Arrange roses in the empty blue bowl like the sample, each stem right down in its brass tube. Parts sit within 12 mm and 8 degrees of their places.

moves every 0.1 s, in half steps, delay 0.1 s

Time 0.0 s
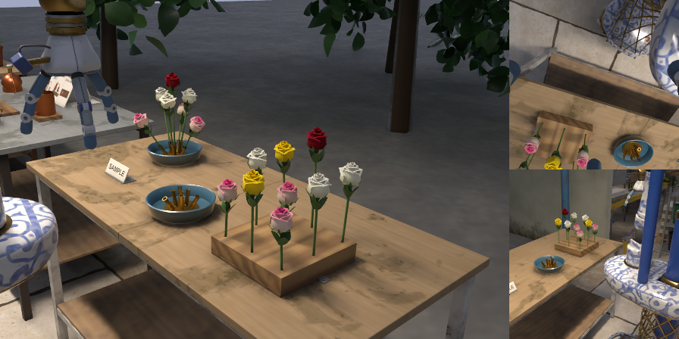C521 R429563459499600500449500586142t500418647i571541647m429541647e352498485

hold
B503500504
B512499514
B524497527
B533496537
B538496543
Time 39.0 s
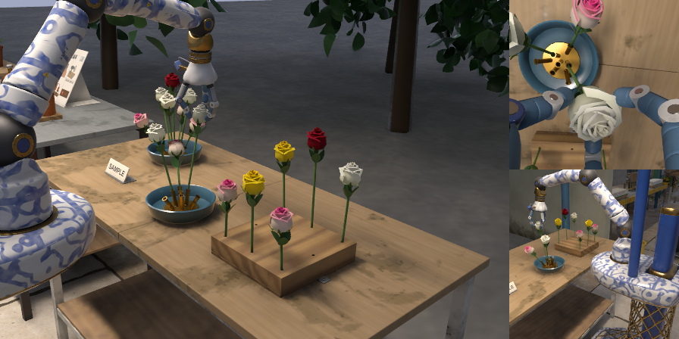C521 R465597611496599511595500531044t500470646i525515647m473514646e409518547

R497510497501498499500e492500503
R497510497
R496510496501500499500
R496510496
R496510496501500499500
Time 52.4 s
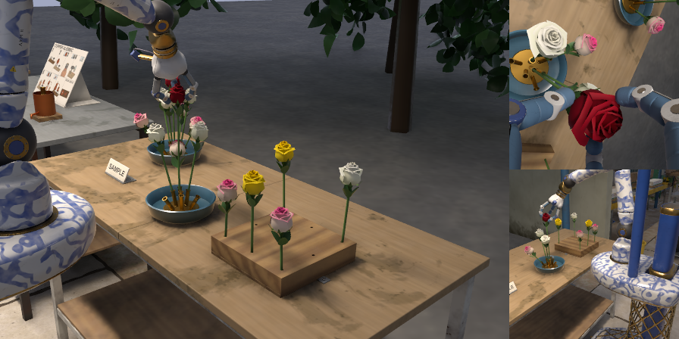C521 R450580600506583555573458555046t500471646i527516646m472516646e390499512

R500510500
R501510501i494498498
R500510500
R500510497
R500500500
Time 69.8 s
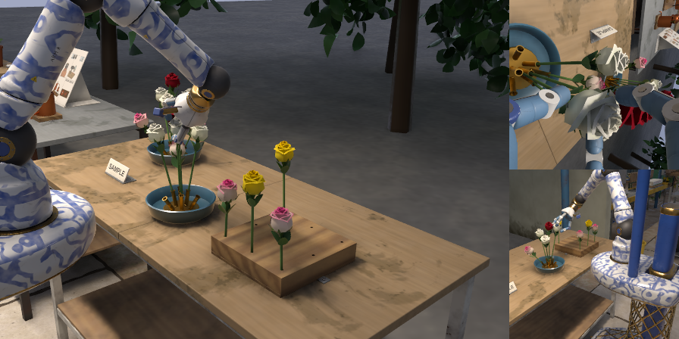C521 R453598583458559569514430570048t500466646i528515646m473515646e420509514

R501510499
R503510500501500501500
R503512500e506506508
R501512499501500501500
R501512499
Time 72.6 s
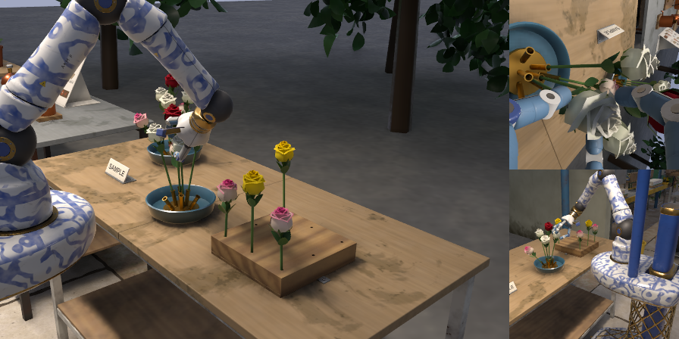C521 R454609584457557570515428568047t500467646i527515646m473516646e428515517

R503444489
R502428486i496500499
R501436487
R500456492
R501478496
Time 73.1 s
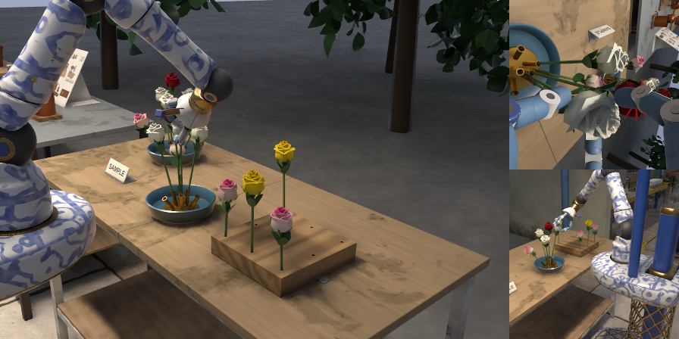C521 R454596581457557570515429568047t500467646i526516646m472515646e421510514

hold
hold
R500500500501500501500
Rm506498499
R500502497
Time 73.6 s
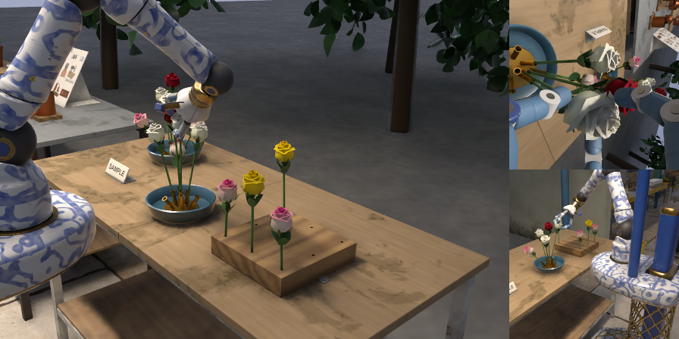C521 R454593581456557570516428568047t500467646i526516646m472515646e420509513

R500506494499500499500
R500508494i497499499m506498498
R500506494
R500506497
R500506500
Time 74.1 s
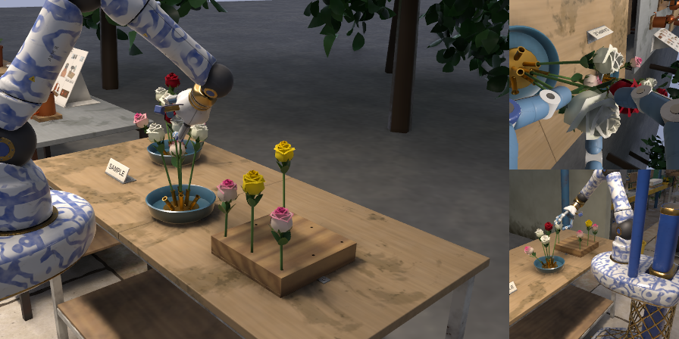C521 R454595579457557570515429568047t500467646i526515646m473515646e420509513

R499508501
R499510501
R500512503
R500512503497500500500
R500510503
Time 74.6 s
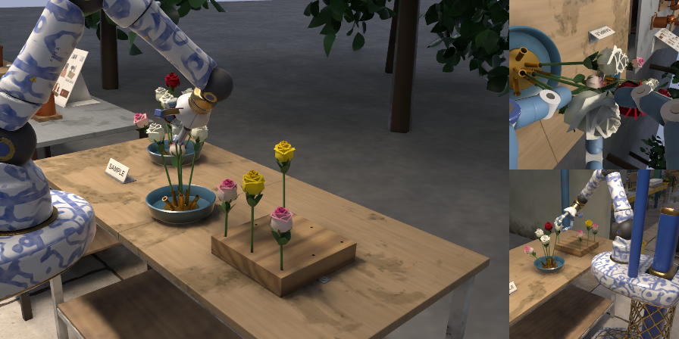C521 R454597580457557570515429568047t500467646i526515646m473515646e421510513

R500498500500500500500t500501500m504496499
R500496500
hold
Rm505497498
Ri497500499
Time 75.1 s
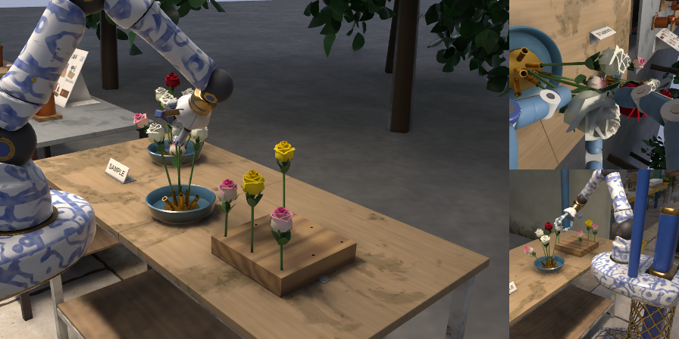C521 R454598580457558569515429569047t500467646i526515646m473515646e421510513

hold
R501498499
R500492497
R501482496
R500476494
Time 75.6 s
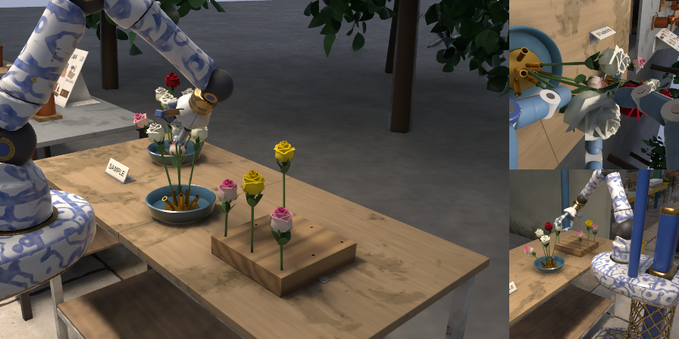C521 R454597580457558569515429569047t500467646i526515646m473515646e421510513

R500476494
R500484497
hold
hold
hold
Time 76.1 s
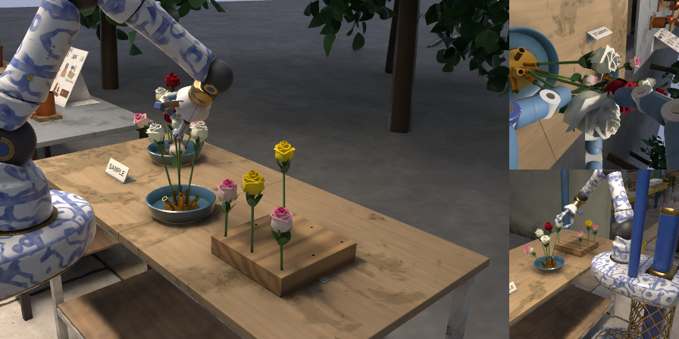C521 R454593579457558569515429569047t500467646i526515646m473515646e419508512

R500502500
R501504501497500500500
R503508503496500499500
R503510503497500497500
R501510501497500497500
R501508501
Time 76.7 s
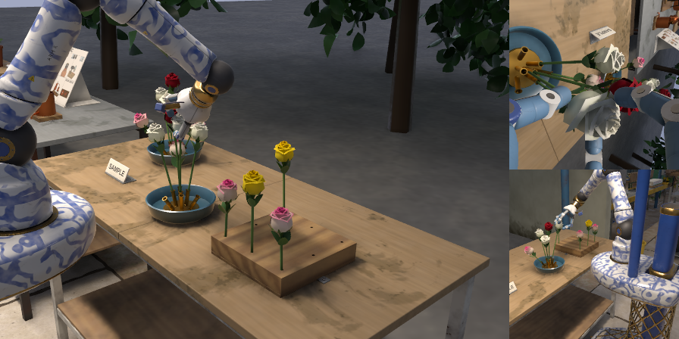C521 R455594579457559568515430570047t500467646i526515646m473515646e419509513

R501508501497500500500
R500510503
R500510503499500499500
R499510501
R499510501
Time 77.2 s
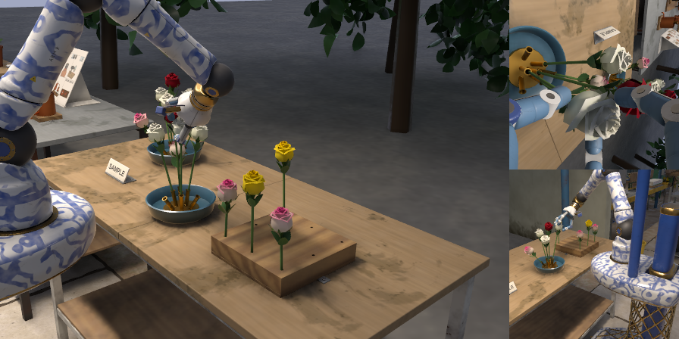C521 R455597580457561567514431571047t500467646i526515646m473515646e420509514

R500512503
R499512504
R499510504
R499508504499500499500
R497508506
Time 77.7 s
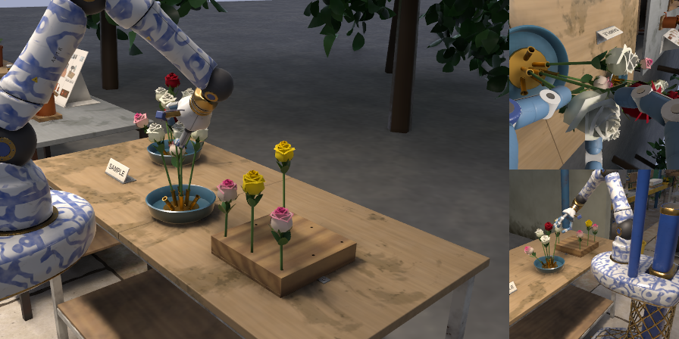C521 R455600580458561567514431571047t500467646i526515646m473515646e422510514

R497510506497500500500
R497510506
R500510506499502499500
R497508506497502497500
R497508506
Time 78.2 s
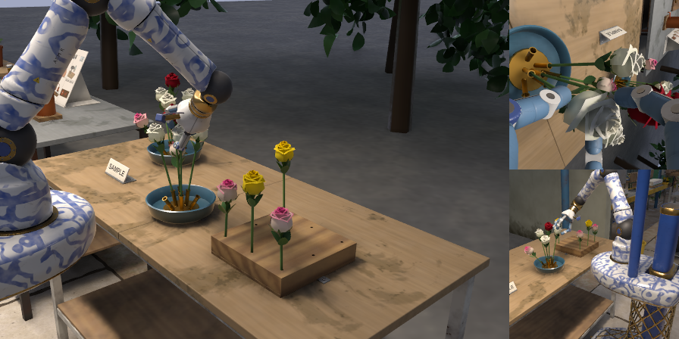C521 R454603582458562566514433573047t500467646i526515646m473515646e422511515

R499510504
R500512503
R500510503
R497510503
R499510501
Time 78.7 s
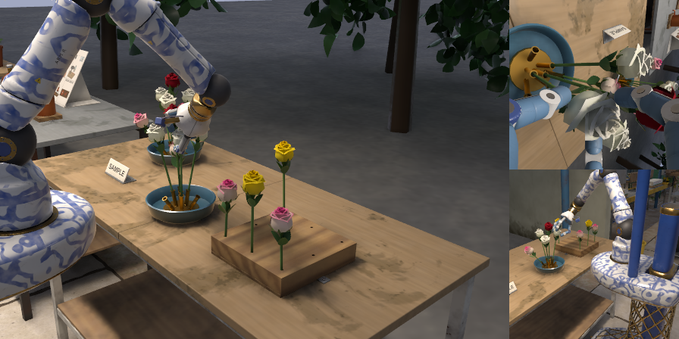C521 R454605583459564565514433573047t500467646i526515646m473515646e423512516

R499512501
R500512503
R500510503
R500510503
R499512501
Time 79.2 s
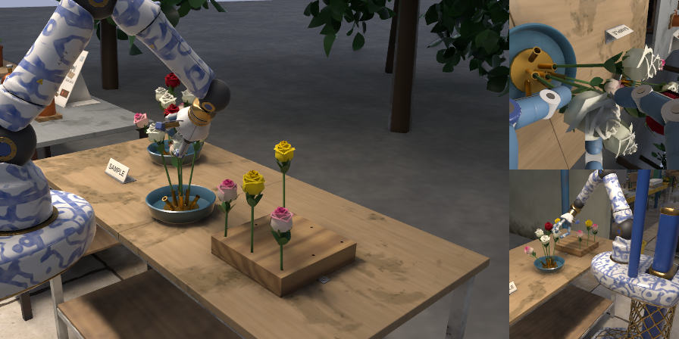C521 R454608584459564565514433573047t500467646i526515646m473515646e425513517

R500498500m504497499
hold
Rm504496499
hold
hold
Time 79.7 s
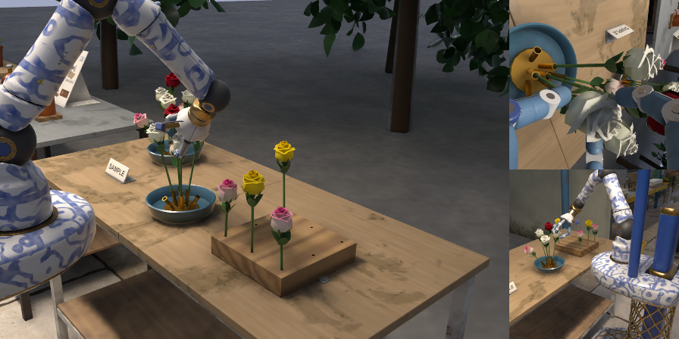C521 R454608584459564565513433573047t500467646i527516646m473516646e425513517

hold
hold
hold
hold
Rt500502499
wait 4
Rt500501500i498500500m502499500
Rt500501500i499500500m501500500
R500498500t500499500i501500500m499500500
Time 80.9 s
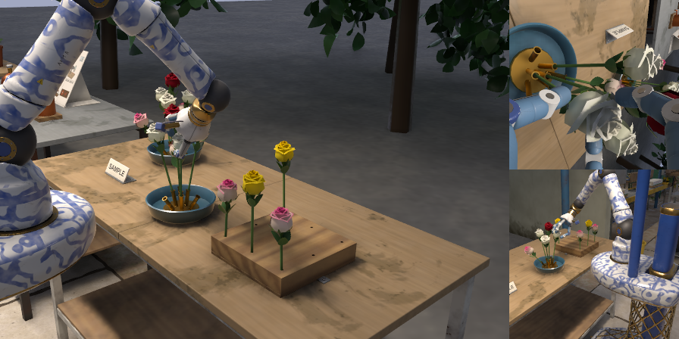C521 R454608584459564565514433573048t500467646i527516646m473515646e425513517

Rt500498500i502501500m499501500
Rt500497500m498501500
Rt500497500i503502500m498501500
Rt500492500i508505500m492505500
Rt500492500i509505500m491505500
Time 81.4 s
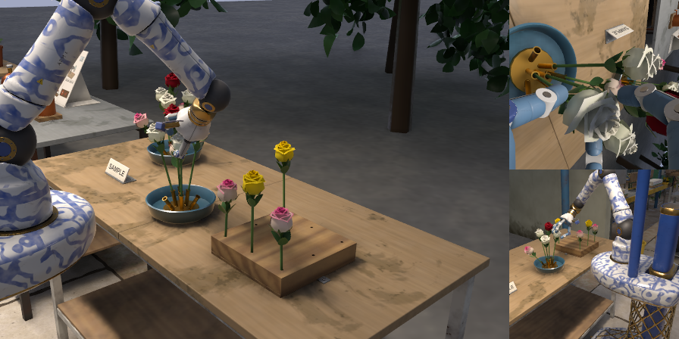C521 R454608584459564565514433573055t500463646i530517646m470517646e425513517

Ri508504500m492505500
hold
hold
hold
hold
hold
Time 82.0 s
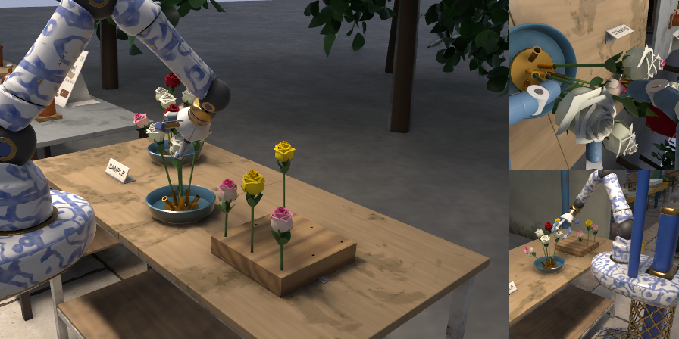C521 R454608584459564565514433573073t500456646i539522646m461522646e425513517

R503490494
R507478484
R516460468
R526450453497504500500
R538454434490516499500
R545466421483526500500
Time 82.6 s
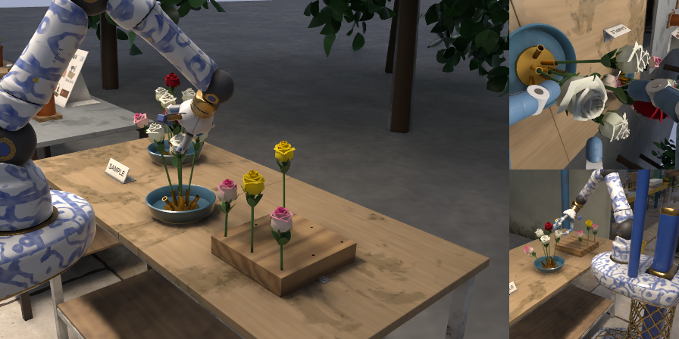C521 R457601578460564565514434574073t500456646i539522646m461522646e421510514

R549478417480530501500
R552486419480532501500
R554490419480532501500
R557488416480532501500
R561486415479532499500
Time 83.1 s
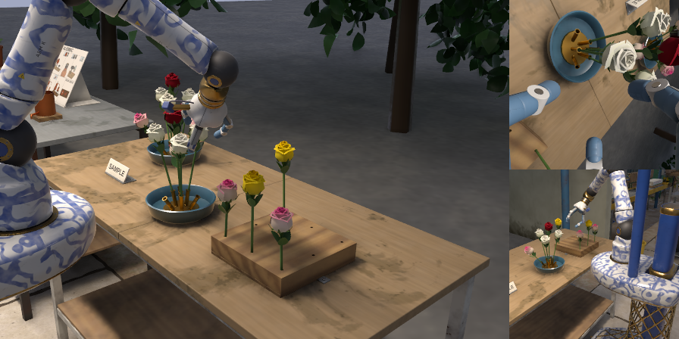C521 R470595557477575562535447577073t500456646i539522646m461522646e415506508

R564486415479532499500
R566488416482532499500
R567488415482532499500
R567492415480532498500
R564496415479532499500
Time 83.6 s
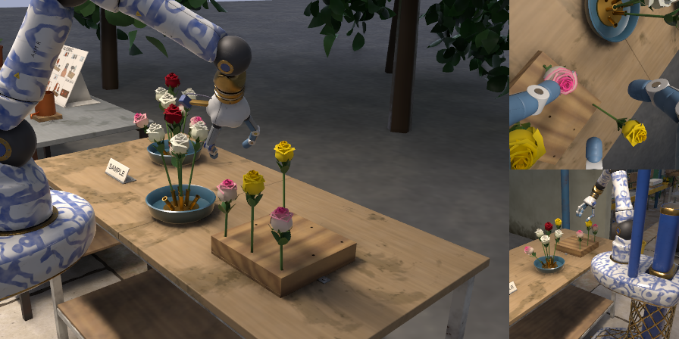C521 R488592534494585552556460572073t500456646i539522646m461522646e416507505

R560506416479534499500
R557514416479534499500
R550526418479532499500
R547538421480532498500
R548550429483528498500
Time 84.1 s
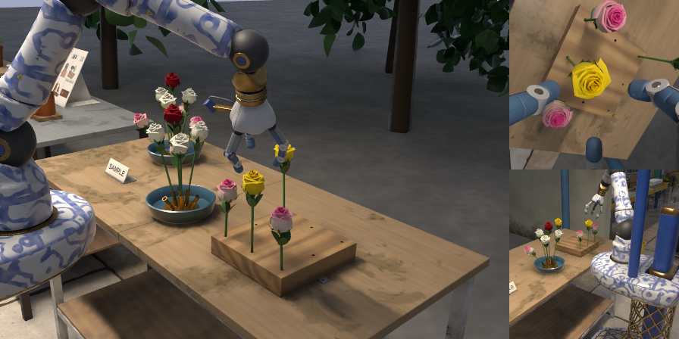C521 R504595511507593536576472559073t500456646i539522646m461522646e423510504

R544554439487520499500
R534546458492512500500
R521532478
R510516493
hold
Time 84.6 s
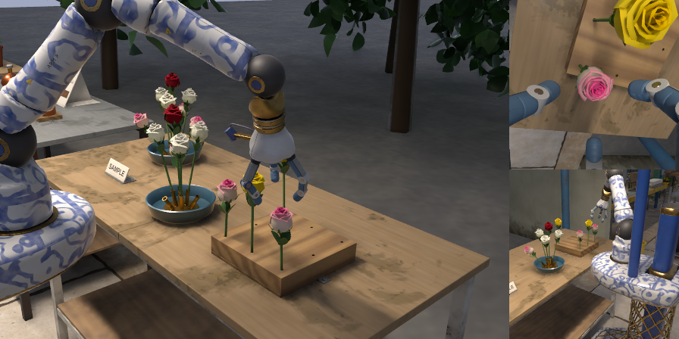C521 R513606497511596525584477549073t500456646i539522646m461522646e432517503

hold
hold
R500510503
R503522506
R506540511499502499500
R507554515500502497500
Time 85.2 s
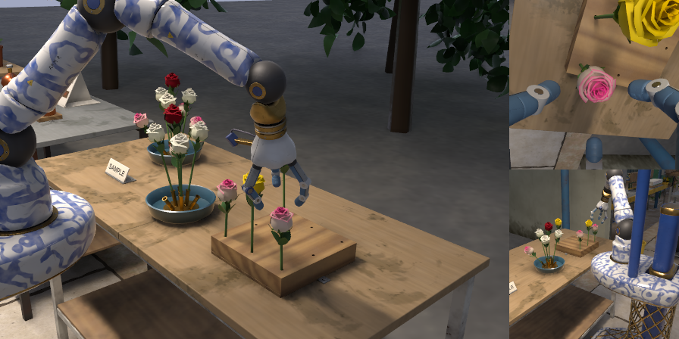C521 R514609497512596525584477549073t500456646i539522646m461522646e433518503

R506558517e522520512
R507554513t500502500i498499500m502499500
R506540511t500501500
R503526506t500505500i493497499m507496499
R500512503t500503500i497499500m503498500
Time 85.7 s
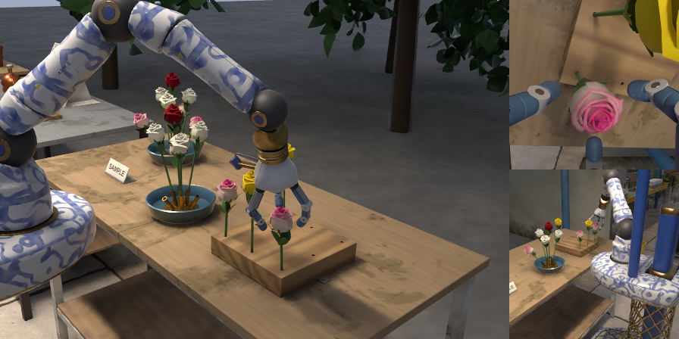C521 R516623501513596525584476548071t500457646i538521646m462522646e438522505

Rt500503500i496498500m504498500
Rt500501501i500500501m500500501
Rt500502500i497498500m503498500
Rt500501500i499499500m501499500
Rt500505500i496498500m504498500
Ri496498500m504498500
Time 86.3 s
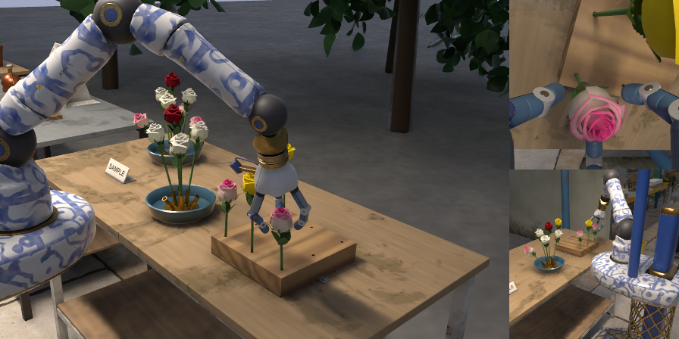C521 R516624501513596525584476548060t500461646i532519646m467519646e439523505

Rt500504500m504498500
Rt500505500i497498500m504498500
Ri497498500m504498500
Rt500504500i497498500m504498500
Rt500501500i499499500m502499500
Rt500504499i494497499m506496498
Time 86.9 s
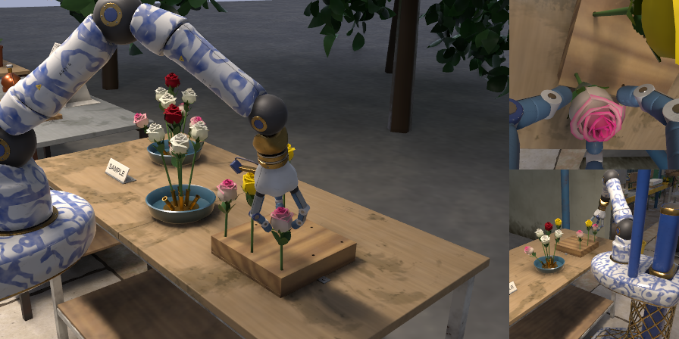C521 R516624501513596525584476548048t500468647i528516647m473516647e439523505

Rt500505498i494496498
Rt500506498i493496498m507495498
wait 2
R500486500
R497470500m506497498
R497442500
R496422504
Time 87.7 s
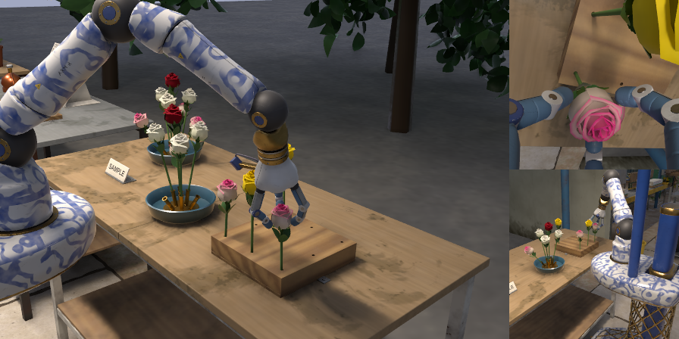C521 R516621501513596525584476548046t500469646i527516646m474515646e438522505

R500414517500500503500
R505422535503500508500
R514440560505498515500
R521458586506498520500
R515476603506500522500
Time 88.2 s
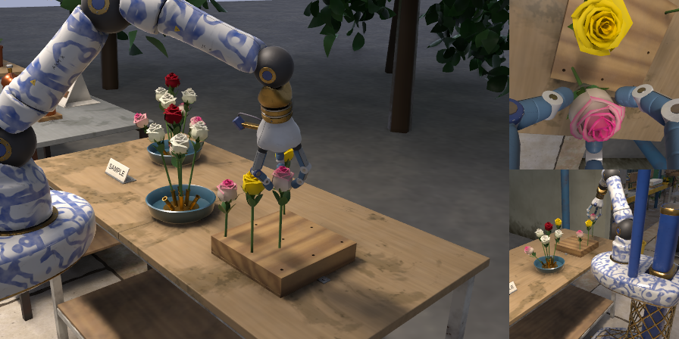C521 R517602508508596526586480548045t500469646i527516646m474515646e434519507

R503488607508500524500
R484498604508498521500
R469506600508498521500
R453512596508500518500
R446518589506500517500
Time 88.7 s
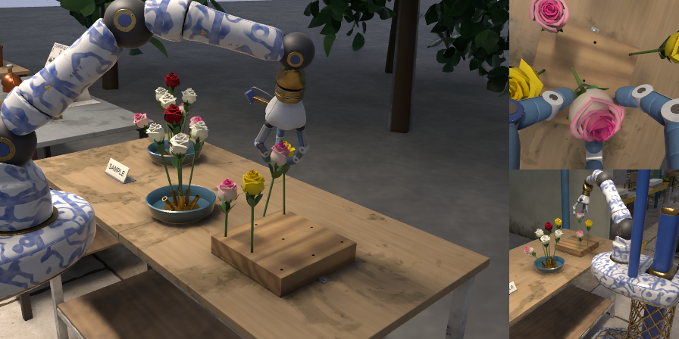C521 R515599535489594531588495548045t500470646i527516646m474515646e441526515

R440518586506500517500
R440520586506498517500
R444520591506498517500
R449520592508500518500e498512537
R456522593506500520500
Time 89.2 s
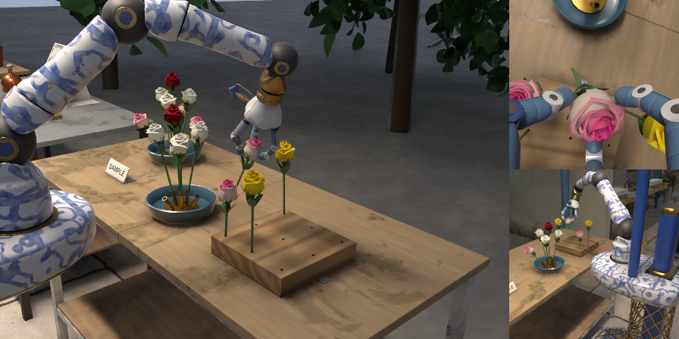C521 R499604559475590535587506548045t500470646i527516646m474515646e437525523

R460524594506500520500
R463528589506500517500
R464532576506500514500
R473530549503500508500
R481524526502500504500
